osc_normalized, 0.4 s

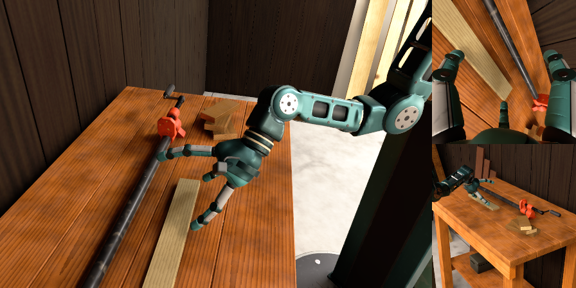R 555 -187 77, 56 -52 -64, -36 -85 38, 148, tips 0 -84 153, 73 42 153, -73 42 153. Camera 848 264 532, -51 -66 -55, -81 58 6

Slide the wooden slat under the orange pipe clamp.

[-0.002, 0.001, -0.047, 0.000, 0.000, 0.000, -1.00, 0.000, 0.000, 0.000, 0.000, 0.000, 0.000, 0.000, 0.000, 0.000]
